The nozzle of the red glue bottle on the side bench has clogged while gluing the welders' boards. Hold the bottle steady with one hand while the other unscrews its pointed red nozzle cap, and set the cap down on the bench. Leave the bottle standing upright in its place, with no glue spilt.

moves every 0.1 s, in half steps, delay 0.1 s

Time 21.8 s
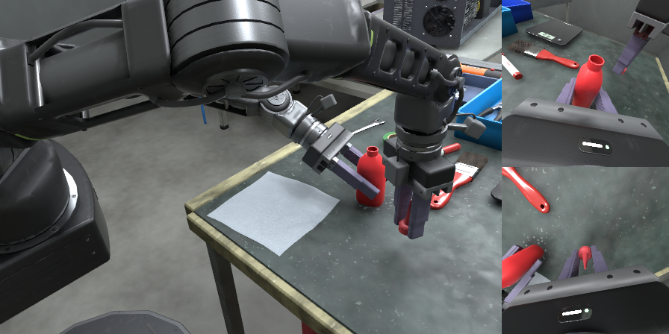C533 R551628380499600500530500404027e490524334 L548626411570550449442500419041e419566453

R500532500
R499516501
hold
hold
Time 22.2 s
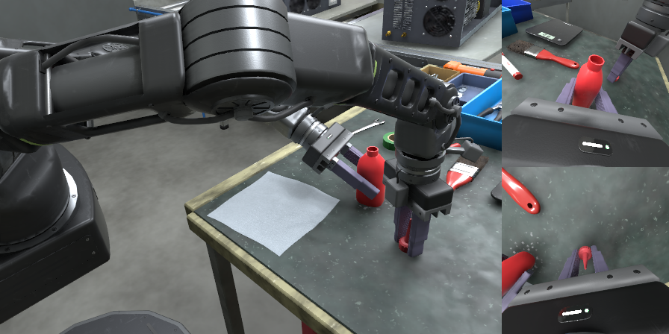C533 R551636380500600500530500404027e491529335 L548626411570550449442500419041e419566453

R497500500500500500517 L497498500500500500518
hold
hold
hold
hold
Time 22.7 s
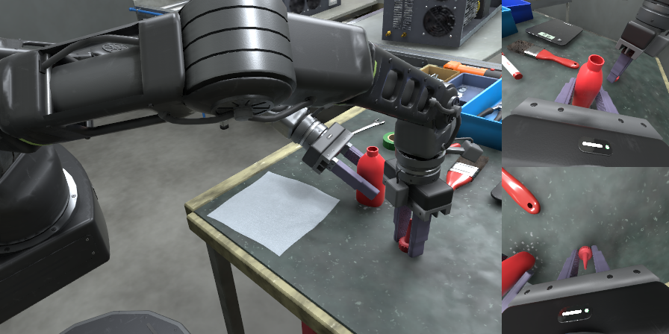C533 R551636380500600500530500404034e491529335 L548626411570550449442500419048e419566453

hold
hold
hold
R494486500500500500540 L490490506500500500540
R493466498500500500540 L476480516500500500540
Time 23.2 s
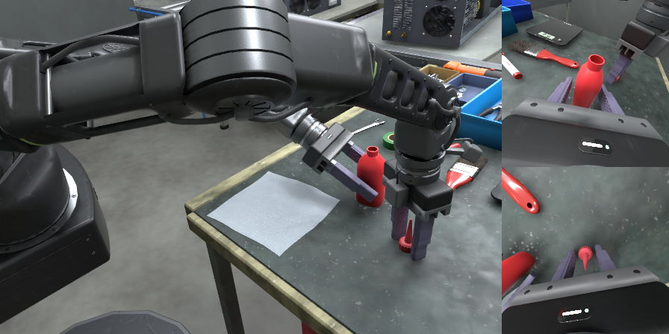C533 R551636380500600500530500404044e491529335 L548626411570550450442500419059e419566453

R487440498500500500540 L460464530499500499540
R479418497500500500540 L441452539499500499540
R468408494500500500540 L434442546500500500540
R458408492500500500540 L434438546500502500540
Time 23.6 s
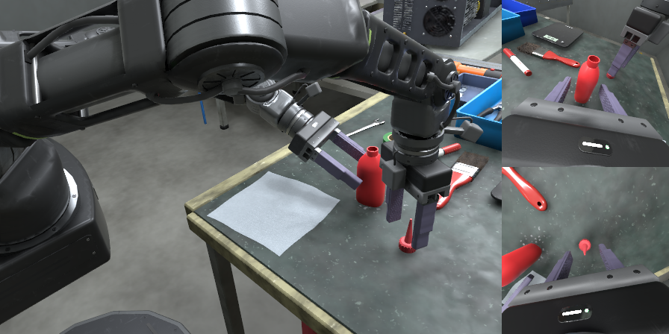C533 R549624380500600500530500404066e488520333 L540620417571550450442500419070e413559469

R457422490500500500535e467444475 L444442536
R462444491 L459452526
R473468494 L476468516
R487486498 L490486506
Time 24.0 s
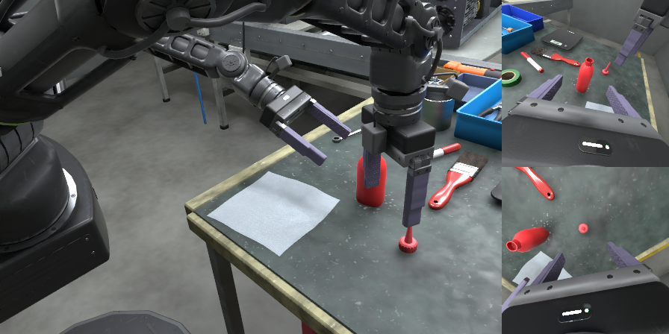C533 R540608378501600500530500404102e480506327 L528608426571550450442500419106e403546482

hold
L497498500500500500500
hold
hold
